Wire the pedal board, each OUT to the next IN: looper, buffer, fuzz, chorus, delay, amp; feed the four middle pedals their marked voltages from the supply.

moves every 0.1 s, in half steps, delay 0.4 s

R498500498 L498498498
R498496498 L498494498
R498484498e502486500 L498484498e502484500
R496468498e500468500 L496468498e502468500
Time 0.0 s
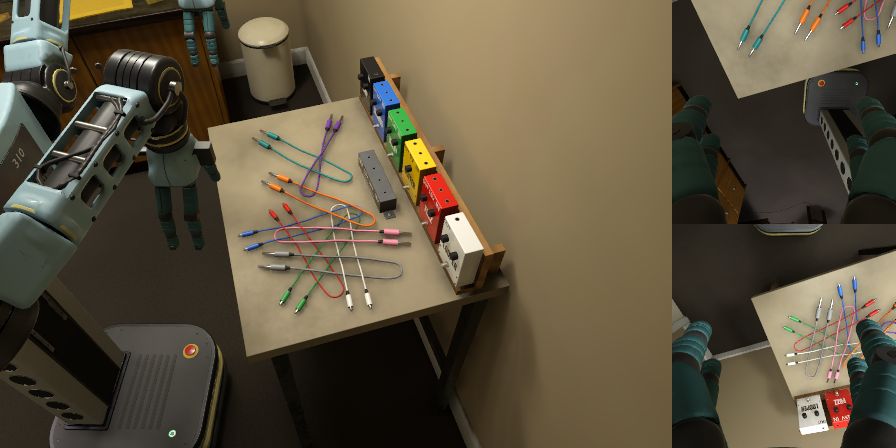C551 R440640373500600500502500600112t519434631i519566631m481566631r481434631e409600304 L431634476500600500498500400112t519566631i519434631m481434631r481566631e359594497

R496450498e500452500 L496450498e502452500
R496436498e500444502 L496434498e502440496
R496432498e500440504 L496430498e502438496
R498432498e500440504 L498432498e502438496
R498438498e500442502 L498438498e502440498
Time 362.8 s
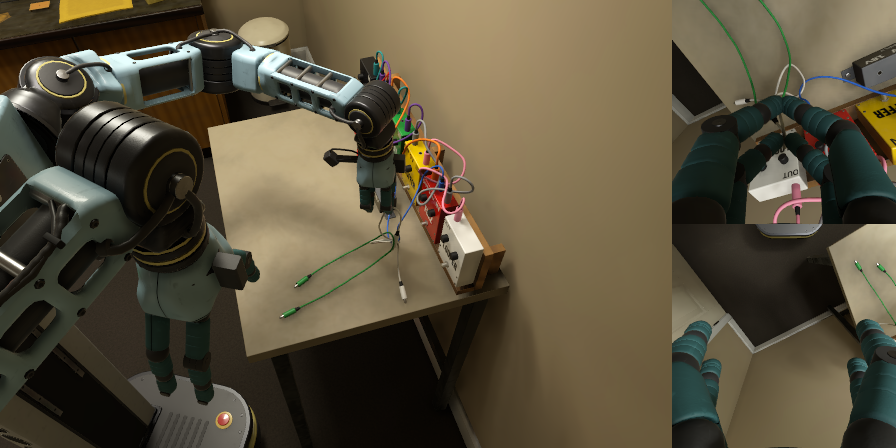C551 R464611308500600500522500597112t519434631i519566631m481566631r481434631e420570247 L512678404509600499512499599000t519504632i519493633m481492633r481508633e440624442

L498498498
hold
hold
hold
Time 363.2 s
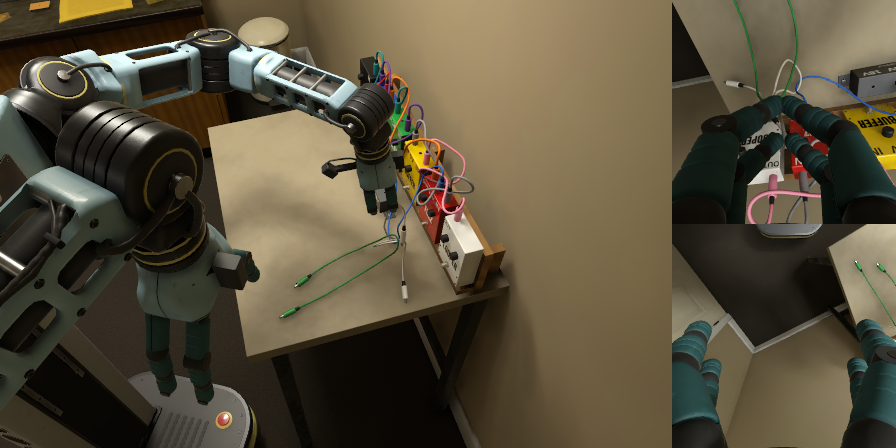C551 R464611308500600500522500597112t519434631i519566631m481566631r481434631e420570247 L513678404515599502491500600000t519504632i519493633m481492633r481508633e439624442

hold
hold
hold
hold
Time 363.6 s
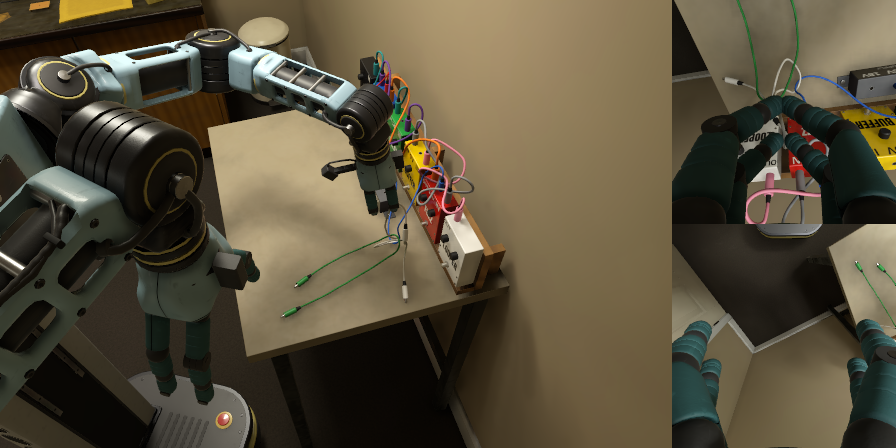C551 R464611308500600500522500597112t519434631i519566631m481566631r481434631e420570247 L514678404515599502490499599000t519504632i519493633m481492633r481508633e439624442

hold
hold
hold
hold
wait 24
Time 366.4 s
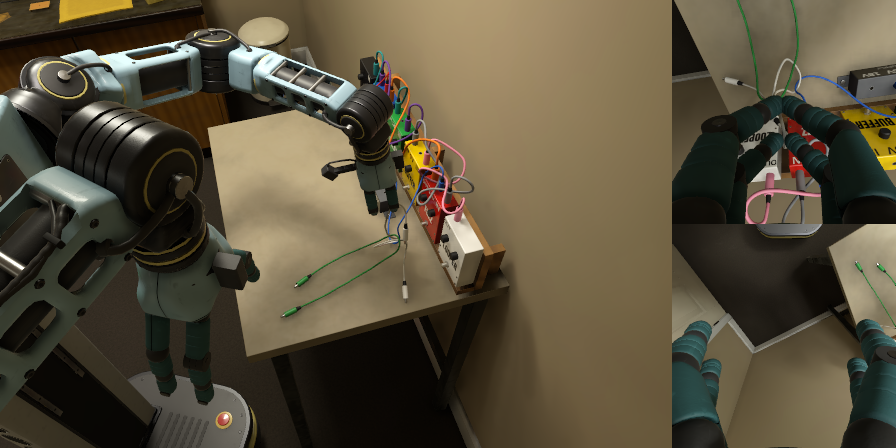C551 R464611308500600500522500597112t519434631i519566631m481566631r481434631e420570247 L514678404515599502490499599000t519504632i519493633m481492633r481508633e439624442

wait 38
L492498503500514502500
L485498506498530504500
L479498510498542504500
L479498510500546504500
L479498510500548504500
L479498510502550504500
L479498508502550504500
L479498508502550502500
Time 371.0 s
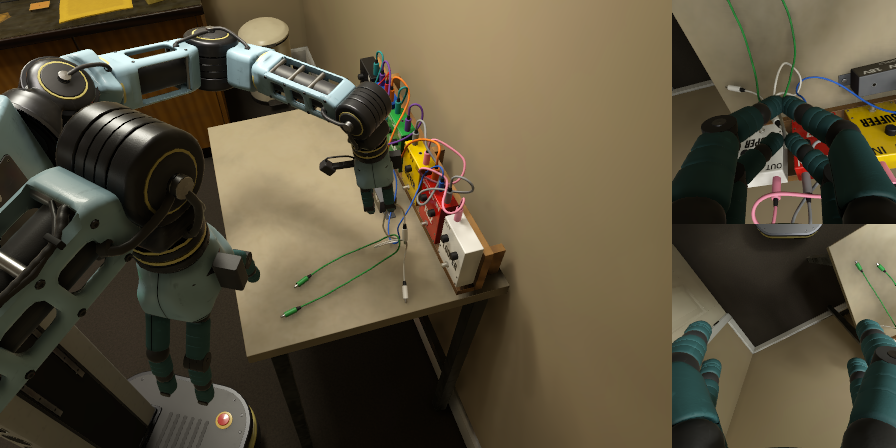C551 R464611308500600500522500597112t519434631i519566631m481566631r481434631e420570247 L512678405514599499505500600000t519504632i519493633m481492633r481508633e437623444

L479498508502550502500
L479500506502550502500
L479500506500550502500
L481500504500552500500
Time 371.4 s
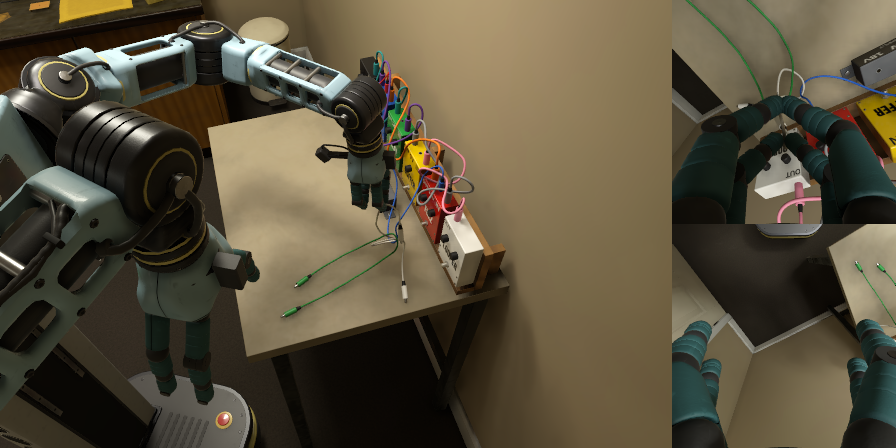C551 R464611308500600500522500597112t519434631i519566631m481566631r481434631e420570247 L509678406511599496532500595000t519504632i519493633m481492633r481508633e435621446

L481500504500552500500
L481500504500552500500
L481502504500552500500
L482502502500552500500
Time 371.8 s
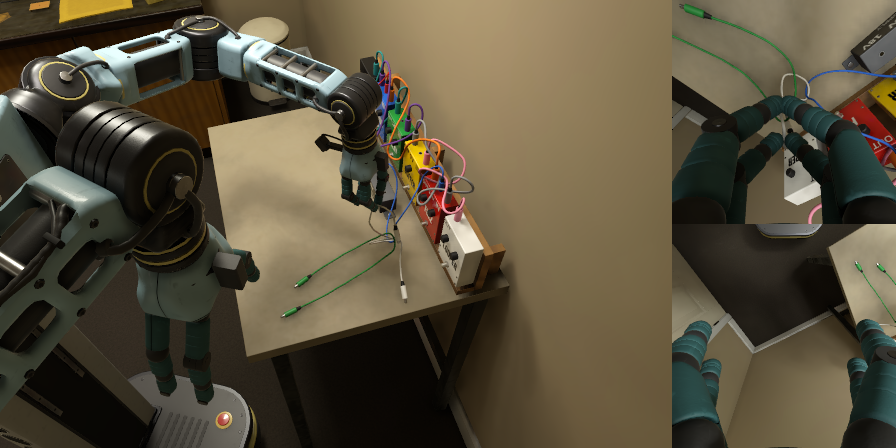C551 R464611308500600500522500597112t519434631i519566631m481566631r481434631e420570247 L506678407508599494556500583000t519504632i519493633m481492633r481508633e434620448

L482504500500546500500
L486502498500538498500
L488502499500532498500
L488502499500528500500
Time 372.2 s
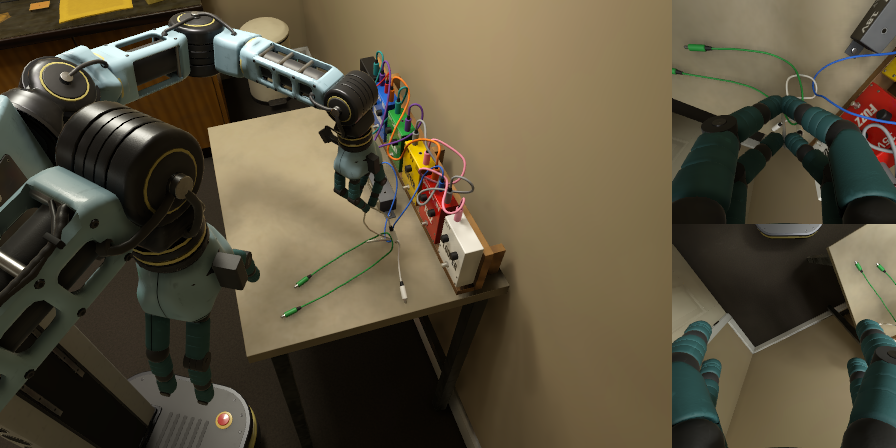C551 R464611308500600500522500597112t519434631i519566631m481566631r481434631e420570247 L503679408506599491578500563000t519504632i519493633m481492633r481508633e432619449

L488504499500526500500
L488504499498526500500
L490504499498528500500
L490504499498528500500
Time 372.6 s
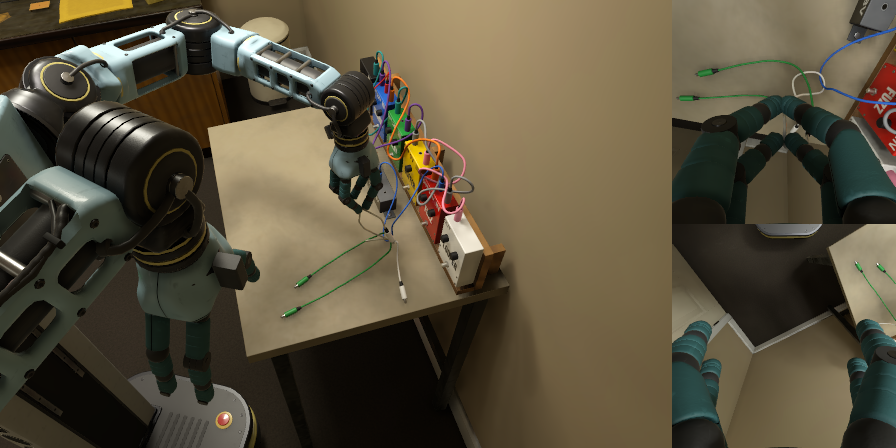C551 R464611308500600500522500597112t519434631i519566631m481566631r481434631e420570247 L501679408505599490589500545000t519504632i519493633m481492633r481508633e431619450

L488504497500528500500
L488506497500528498500
L488506497498528498500
L490506497498526500500
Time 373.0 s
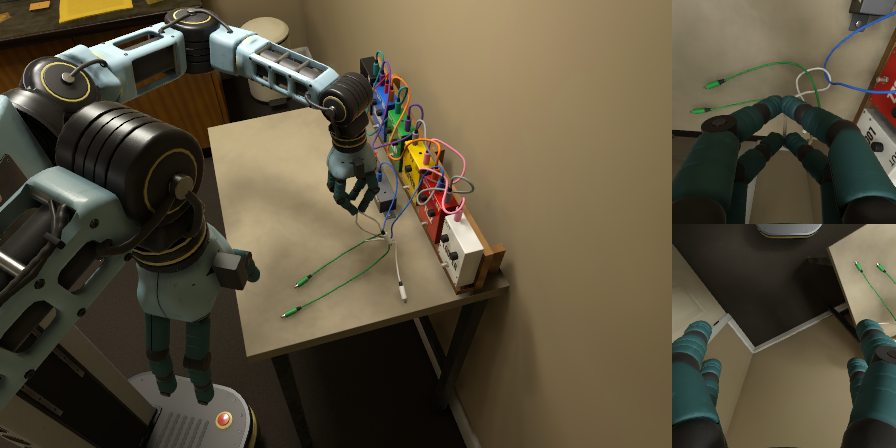C551 R464611308500600500522500597112t519434631i519566631m481566631r481434631e420570247 L500680408503599489595500531000t519504632i519493633m481492633r481508633e430619450

L490504497498526500500
L490504497498528500500
L490506497498528500500
L490506497498528500500
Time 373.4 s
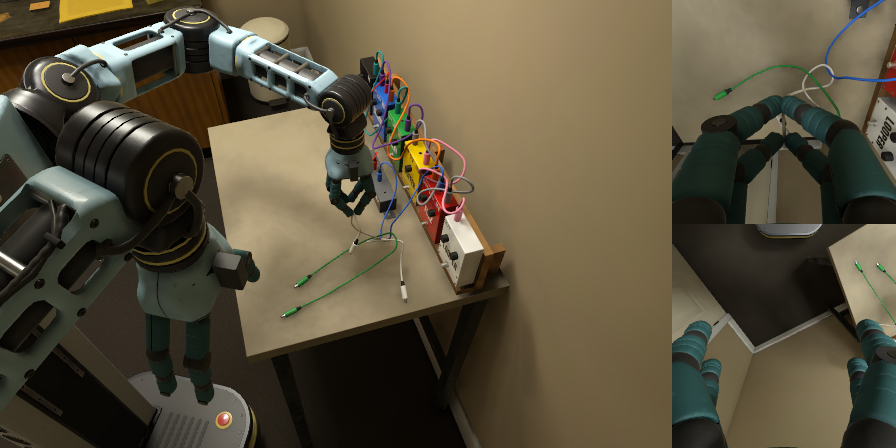C551 R464611308500600500522500597112t519434631i519566631m481566631r481434631e420570247 L498681408502599488599500516000t519504632i519493633m481492633r481508633e430618451

L489508495498536500500
L487510494498544500500
L487512492496550500500
L487514490496552500500
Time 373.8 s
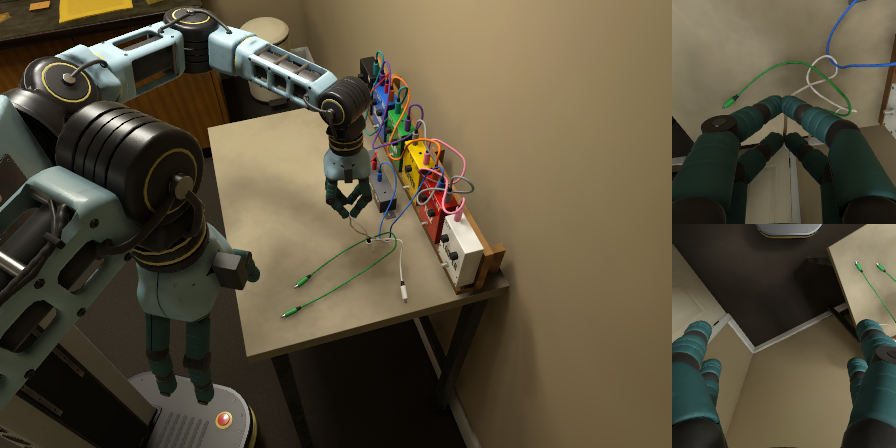C551 R464611308500600500522500597112t519434631i519566631m481566631r481434631e420570247 L497682408500599487600500501000t519504632i519493633m481492633r481508633e430619451

L489516491496552502500
L489516489496552502500
L489516489496552502500
L489516487494552503500
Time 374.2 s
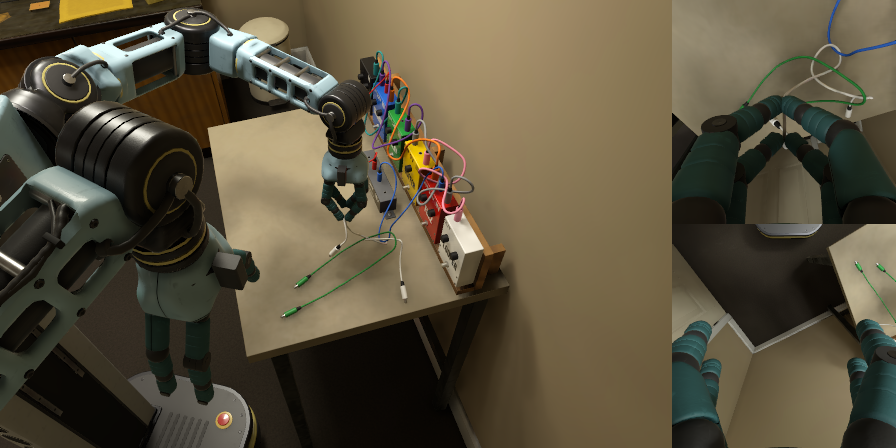C551 R464611308500600500522500597112t519434631i519566631m481566631r481434631e420570247 L496684407497599485598500478000t519504632i519493633m481492633r481508633e430620450

L490518485494552503500
L490518485493552505500
L490520485495552506500
L490520483495552506500
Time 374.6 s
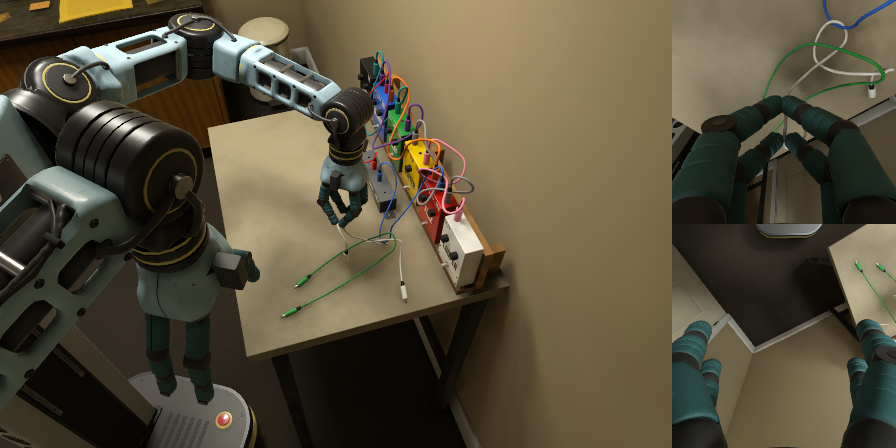C551 R464611308500600500522500597112t519434631i519566631m481566631r481434631e420570247 L494687405491598485587500451000t519504632i519493633m481492633r481508633e432622449

L490522483495552506500
L490522481493550507500
L490522479495550508500
L492522481495548508500
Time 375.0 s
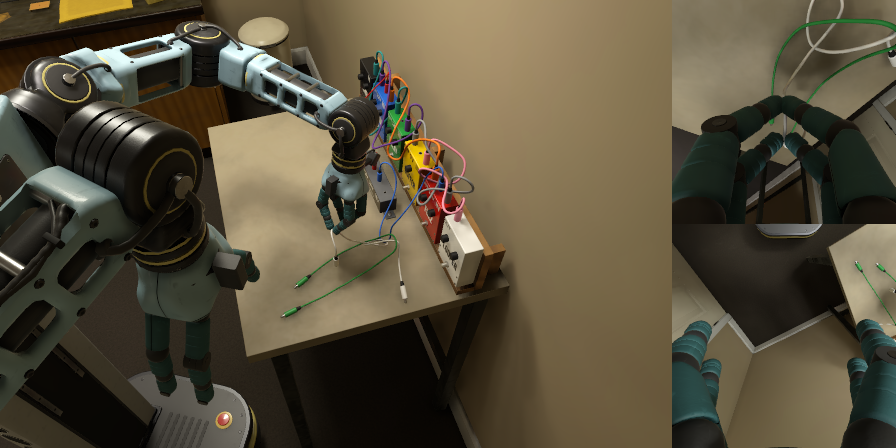C551 R464611308500600500522500597112t519434631i519566631m481566631r481434631e420570247 L493690403484597485570500429000t519504632i519493633m481492633r481508633e435625446

L494516485497536506500
L495508491
hold
hold
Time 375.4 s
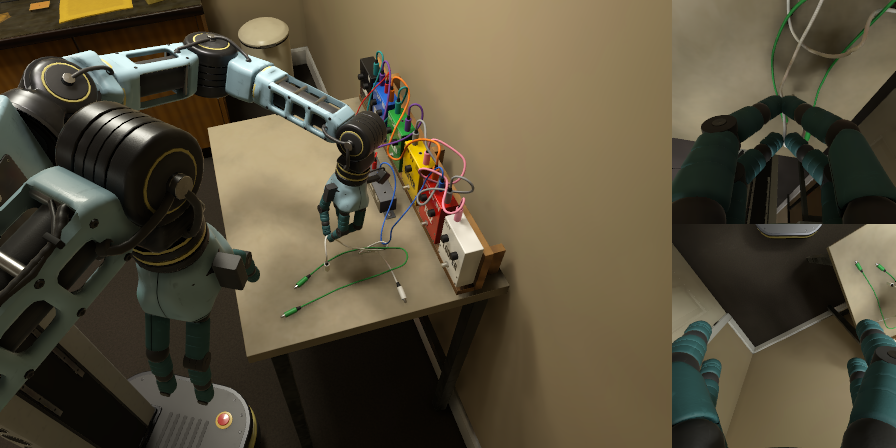C551 R464611308500600500522500597112t519434631i519566631m481566631r481434631e420570247 L491694400476596487547500412000t519504632i519493633m481492633r481508633e438628442

hold
hold
hold
hold
